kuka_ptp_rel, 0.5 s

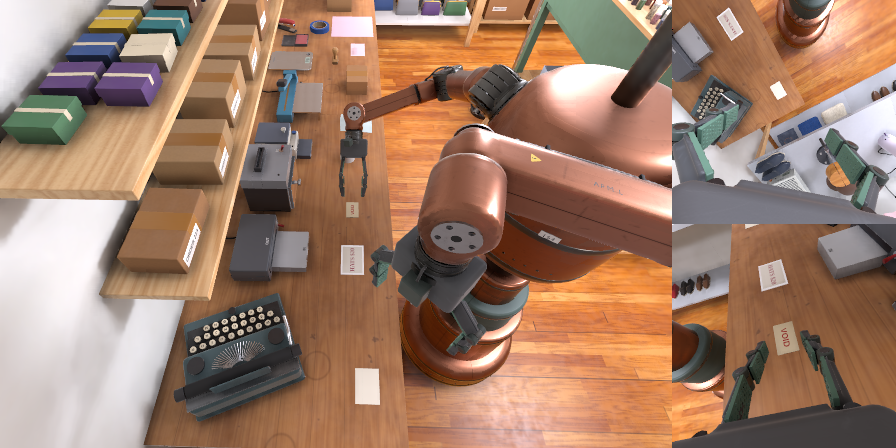R joints -45 43 30 95 -74 70 -93, 224 -525 58, 50 50 -71, 71 -70 0, 59. L joints 119 31 -83 68 120 -97 63, 615 -19 502, 0 0 -100, 0 100 0, 138. Torso joints 489. Camera 851 53 1042, -40 -42 -81, -73 69 0

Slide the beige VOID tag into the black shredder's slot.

R: PTP_REL {A1 2.31, A2 -1.50, A3 -3.06, A4 -2.58, A5 -1.68, A6 -1.54, A7 -2.04}
L: PTP_REL {A1 0.01, A2 0.04, A3 0.01, A4 0.07, A5 0.01, A6 0.01, A7 0.04}
